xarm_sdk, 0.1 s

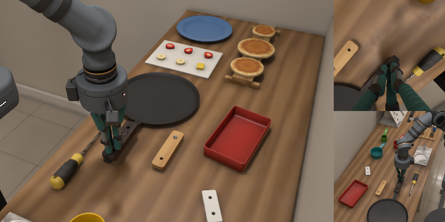R 420 157 64, 1 1 -100, -9 -100 -1, 10. Camera 758 -301 647, -30 70 -65, 91 40 1
arm.set_servo_cartesian([420.3, 156.8, 64.3, -179.5, -0.3, -5.2])
arm.set_gripper_position(63)

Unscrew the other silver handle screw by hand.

arm.set_servo_cartesian([420.4, 156.7, 64.0, -179.8, -0.4, 18.9])
arm.set_gripper_position(40)
